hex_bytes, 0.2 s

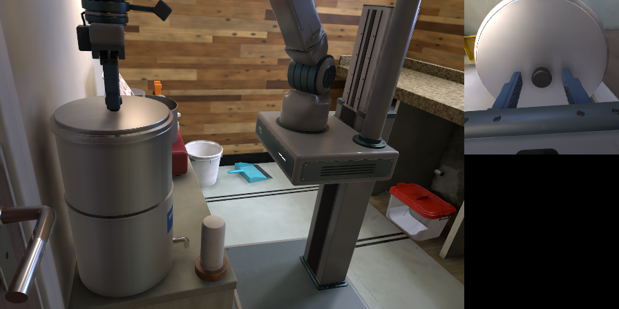R -194 171 553, -1 100 0, 29 0 -96, 55. Camera 1252, 3 44 90, 100 -7 0

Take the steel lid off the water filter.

7FD800861800800800800
